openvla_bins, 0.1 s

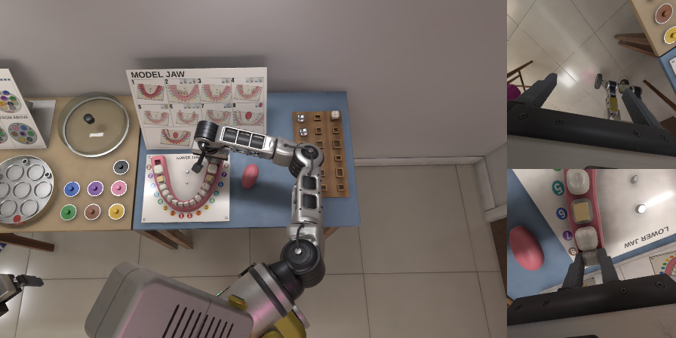R -129 -32 1233, 1 32 95, -98 -18 7, 25. L -580 315 902, 1 32 95, 79 -58 19, 110. Base. Camera 1207, -1 -32 -95

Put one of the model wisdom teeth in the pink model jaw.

128 128 128 128 128 128 1 128 128 128 128 128 128 255 128 128 128
